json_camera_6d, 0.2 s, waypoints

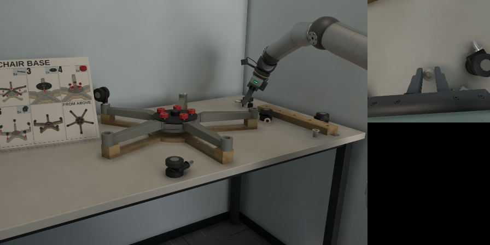R 266 -93 1534, -41 81 41, 34 -28 90, 24. Camera 427, 1 -95 -30
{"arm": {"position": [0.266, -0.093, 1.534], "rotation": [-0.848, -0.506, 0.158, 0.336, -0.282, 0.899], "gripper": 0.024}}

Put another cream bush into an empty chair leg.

{"arm": {"position": [0.263, -0.104, 1.447], "rotation": [-0.844, -0.512, 0.161, 0.345, -0.287, 0.894], "gripper": 0.000}}
